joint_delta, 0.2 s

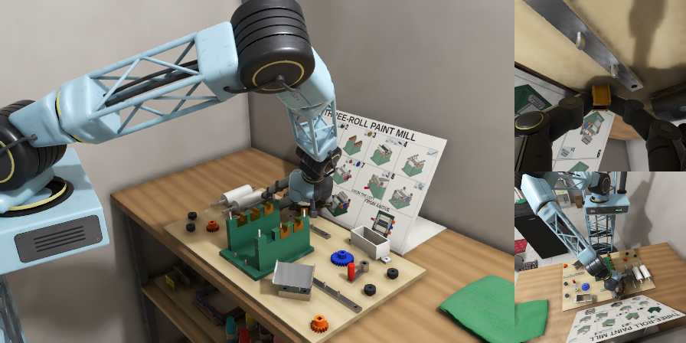R joints 40 68 49 107 -34 17 -134, 734 120 41, 18 54 -82, -88 46 11, 13, tips 0 -19 175, 30 112 167, 0 17 177, -30 112 166. Torso joints 578. Base. Camera 84 -971 720, 39 83 -41, 89 -45 -6

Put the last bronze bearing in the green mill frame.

R499486501508495500521487t500504499i500492505m500495498r500492505 B500500500
